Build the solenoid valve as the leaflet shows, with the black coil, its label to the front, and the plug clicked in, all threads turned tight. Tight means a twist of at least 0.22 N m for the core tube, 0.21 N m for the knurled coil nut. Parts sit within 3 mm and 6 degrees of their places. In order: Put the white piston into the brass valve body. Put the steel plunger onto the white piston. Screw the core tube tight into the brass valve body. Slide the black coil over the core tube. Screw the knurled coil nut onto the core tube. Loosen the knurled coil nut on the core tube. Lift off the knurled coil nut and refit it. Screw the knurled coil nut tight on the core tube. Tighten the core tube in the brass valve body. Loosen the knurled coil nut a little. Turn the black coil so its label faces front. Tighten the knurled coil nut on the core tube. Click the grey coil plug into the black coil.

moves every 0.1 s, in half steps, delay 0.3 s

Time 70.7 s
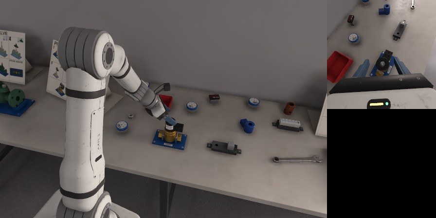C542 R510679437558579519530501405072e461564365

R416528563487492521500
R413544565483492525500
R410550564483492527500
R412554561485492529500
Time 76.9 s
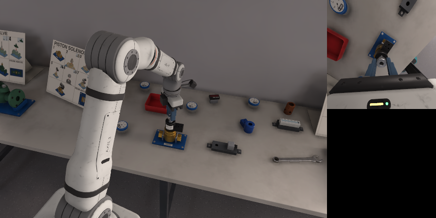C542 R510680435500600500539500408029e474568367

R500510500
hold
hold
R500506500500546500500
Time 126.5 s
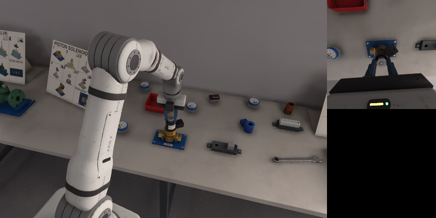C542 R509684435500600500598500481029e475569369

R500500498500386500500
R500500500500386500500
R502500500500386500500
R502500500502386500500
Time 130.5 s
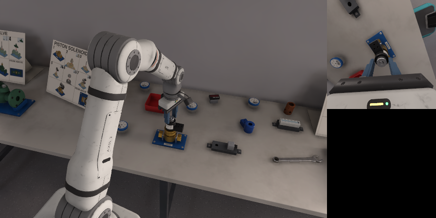C542 R509683435500600500427500431040e475569368

R500500500498612502500
R500500500500612500500
R500500498500614500500
R498498500500614500500
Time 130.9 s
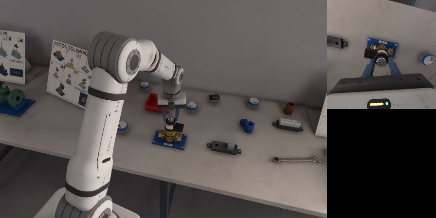C542 R509683435500600499400500507040e475569368

R500498500500614500500
R500500500500614500500
R500500500500614500500
R500500500500614500500
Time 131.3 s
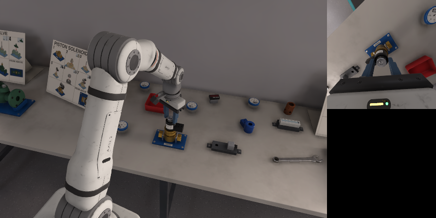C542 R509683435500600500437500577040e475569368

R500500500500614500500
R500500498500614502500
R500500500500614502500
R500500500500614500500
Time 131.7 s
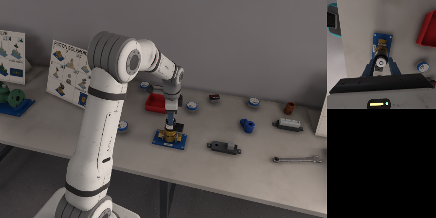C542 R509683435500600500514500599040e475569368

R500500500500612500500
R500498500500612500500
R500498500498614500500
R500500500498606500500
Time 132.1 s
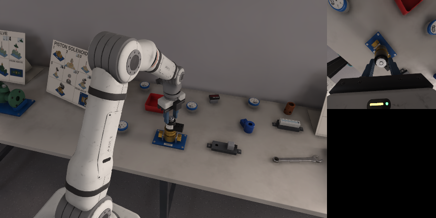C542 R509683435500600500582500557040e475569368

R500500500500568500500
hold
R500498498500504500500
R498500500500500500460
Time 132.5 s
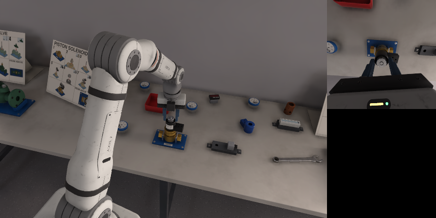C542 R509683435499600499599500484040e475569369

hold
R500500500
hold
hold
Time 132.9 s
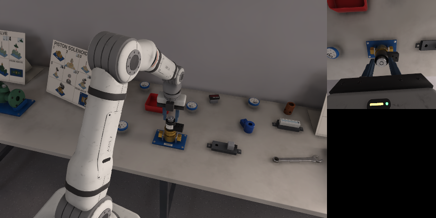C542 R509683435499600500598501479036e475569368

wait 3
R500500498500454500500
R500500498500408500500
R500500498500388500500
R500500500500388500500
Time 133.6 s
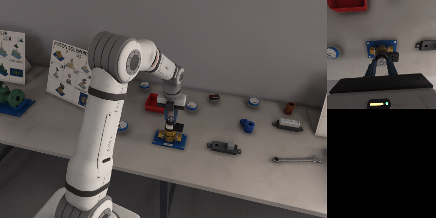C542 R509683435499600500598500479029e475569368

R500500500502388500500
R500500500502386500500
R500500500502386500500
R502500500500386498500
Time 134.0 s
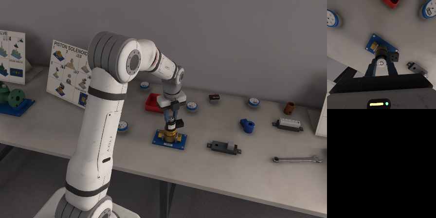C542 R509683435499600499587501549029e475569369

R502500500502386498500
R502500500502386500500
R502500500502388500500
R502500500502388500500
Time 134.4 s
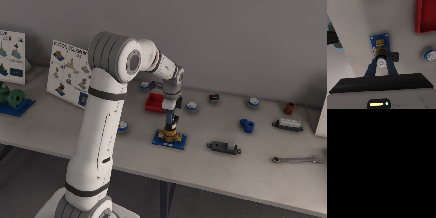C542 R509683435499600499523501597029e475569369

R502500502502386500500
R500500502502386500500
R500500502502386500500
R500500502502386500500
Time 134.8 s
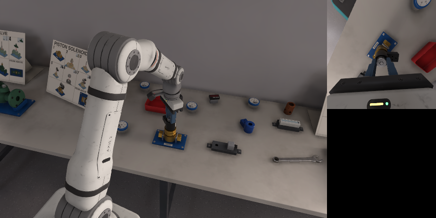C542 R509683435499600499445500584029e475569368

R500500502502388500500
R500500502502388500500
R500500502502386500500
R500500502502386500500
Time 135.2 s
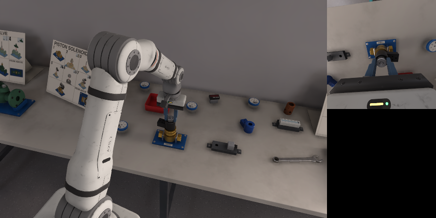C542 R509683435500600499401500516029e475569368

R500500502502386500500
R500500502500386500500
R498500502500388500500
R498500500500388500500
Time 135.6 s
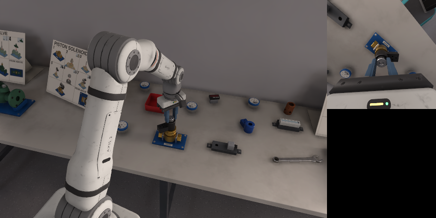C542 R509683435500600499421500439029e475569368

R498500500500386500500
R498500500500386500500
R498500500500386500500
R498500500500394500511
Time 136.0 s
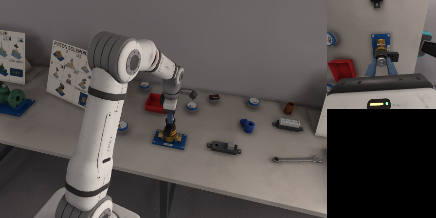C542 R509683435500600499490499401029e475569368

R498500500500432500500
hold
R500500500500496500500
R502498500500506502500
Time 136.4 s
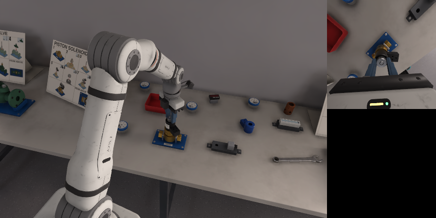C542 R509683435500600499565499424029e475569368

R500498500500540502500
R500500500500574500500
R500500500500592498500
R500500498500596500500
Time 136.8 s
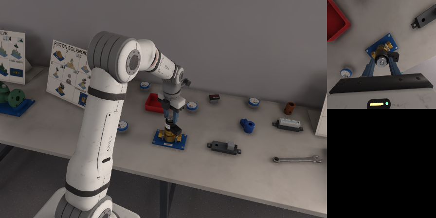C542 R509683435500600499572500431040e475569368

R500500498500596500500
R500500500500596500500
R500498500500596500500
R500498500500598500500
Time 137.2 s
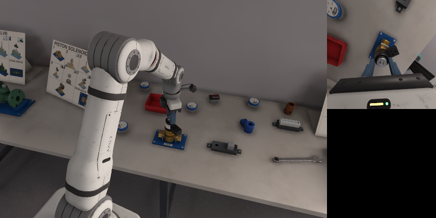C542 R509683435500600500520500402040e475569368

R500500500498598500500
R500500500498596500500
R500500500500596500500
R500500498500590500500
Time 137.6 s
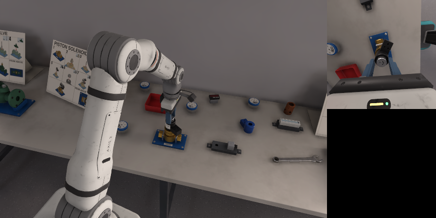C542 R509683435500600500452500412040e475569368

R500500498500558500500
R500500500
hold
R500498500500500500460
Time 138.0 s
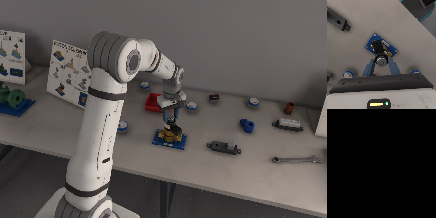C542 R509683435500600500408500462040e475569368

hold
hold
R500500500
hold
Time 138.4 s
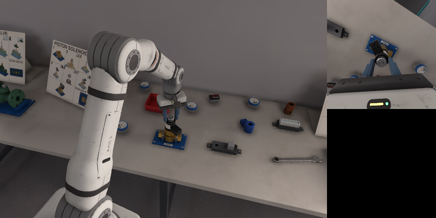C542 R509683435500600500404500471038e475569368

hold
R500500500500460500500
R500500500500422500500
R500500500500404500500
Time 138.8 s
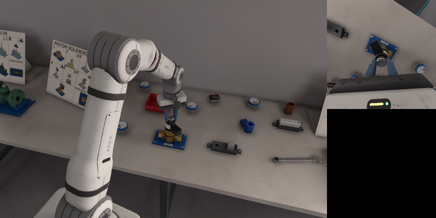C542 R509683435500600499404500471029e475569368

R500500500500404500500
R500500500500404500500
R500500500500404500500
R500500500500404500500
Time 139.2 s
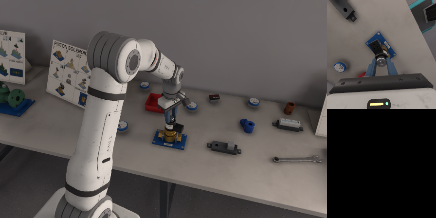C542 R509683435500600499432500427029e475569368

R500500500500404500500
R500500500500404500500
R500500500500404500500
R500500500500404502500
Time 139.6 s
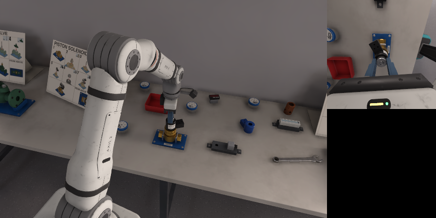C542 R509683435500600499495499400029e475569368

R500500500500410502500
R500496500502442500500
R500494500502476500500
hold
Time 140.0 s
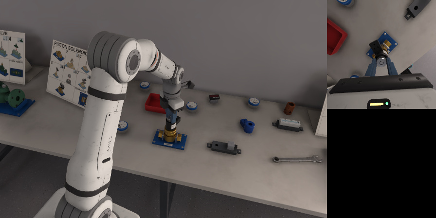C542 R509683435500600499560499420029e475569368

R500494500
hold
hold
R500498500
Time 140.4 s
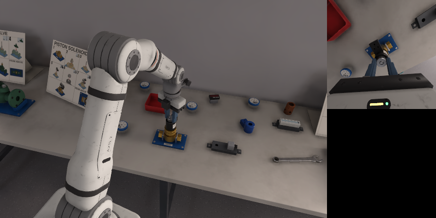C542 R509683435499600499573500432029e475569368

R500500500500500500511
hold
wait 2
R500502500500508500500
R500500500500546500500
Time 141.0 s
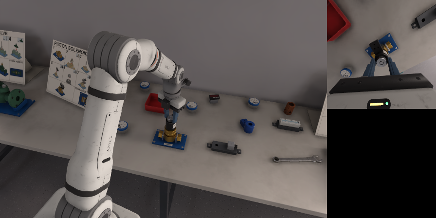C542 R509683435500600499573500432040e475569368

R500500500500588500500
R500500498500610500500
R500500498500614500500
R500500500500614500500
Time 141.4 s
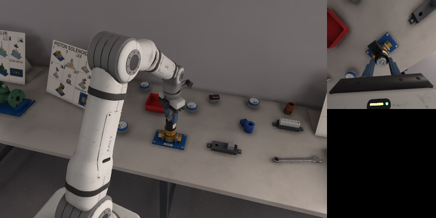C542 R509683435500600500557500418040e475569368

R500500500500612500500
R498500500498612500500
R498500500498614500500
R500500500500614500500
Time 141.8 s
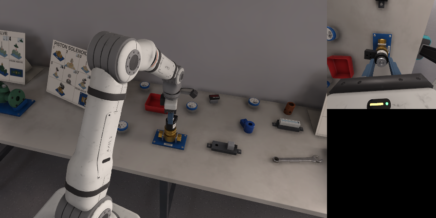C542 R509683435500600500479500402040e475569368

R500498500500614500500
R500498498500614500500
R500500500500614500500
R500500500500614500500
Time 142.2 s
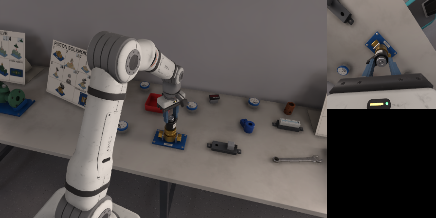C542 R509683435500600500414500449040e475569368

R500500500500614502500
R500500500500614502500
R500500500500614500500
R500498500498612500500
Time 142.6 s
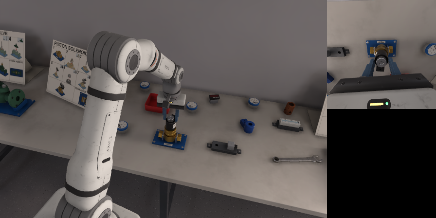C542 R509683435500600500404500529040e475569368

R500498500500612500500
R500500500500614500500
R500500498500614500500
R500500500500614500500
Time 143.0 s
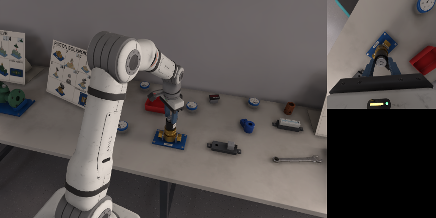C542 R509683435500600499455500589040e475569368

R500500500500614500500
R500500500500614500500
R500500500500614500500
R500498500500614500500
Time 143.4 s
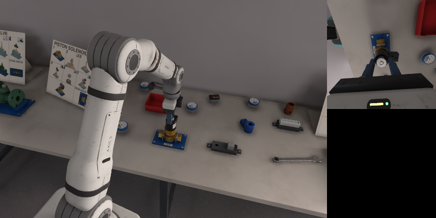C542 R509683435500600500536500593040e475569368

R500498500500614500500
R500500500500614500500
R500500498500606500500
R500500498500568500500
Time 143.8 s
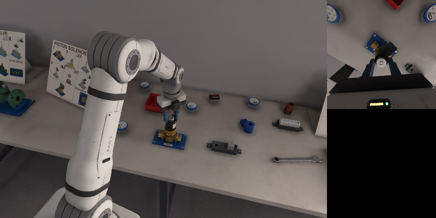C542 R509683435500600500593500537040e475569368

hold
R500500500500504500500
R500500500500500500460
hold
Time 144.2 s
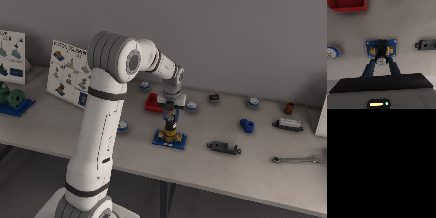C542 R509683435500600500597500478040e475569368

hold
hold
hold
hold
R500498500500492500500
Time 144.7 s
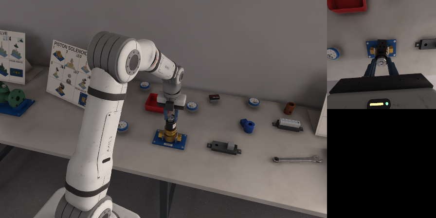C542 R509683435500600500597500477030e475569368

R500498500500454500500
R500498500500412500500
R500496500500390500500
R500496500500386500500
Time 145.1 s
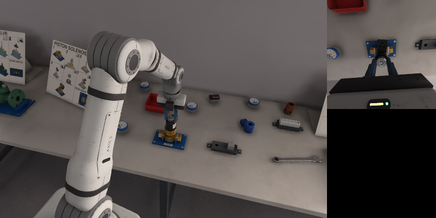C542 R509683435500600500598500479029e475569368

R500496500500386500500
R500494500500386500500
R498494500500386500500
R500494500502392500500
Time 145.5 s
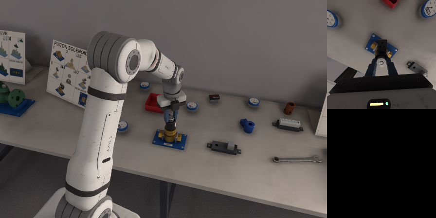C542 R509683435500600499588500548029e475569368

R500494500502432502500
R500494500500474502500
R500494500500496500500
hold
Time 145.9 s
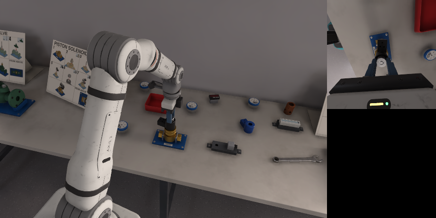C542 R509683435500600499525501597029e475569368

R500496500
R500502500
R500508500
R498508500
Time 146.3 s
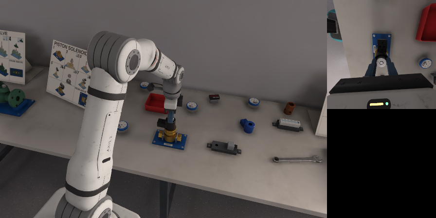C542 R509682435500600499514501599029e475569368

R500512500500494500500
R500514500500462500500
R498514500500426500500
R498512500500406500500
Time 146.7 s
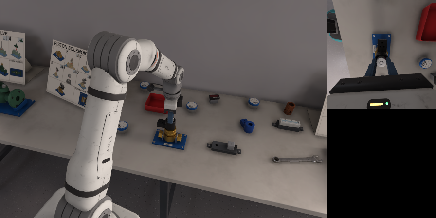C542 R509683435500600500514500599029e475569368

R498512500500408500500
R500512500500440500500
hold
hold
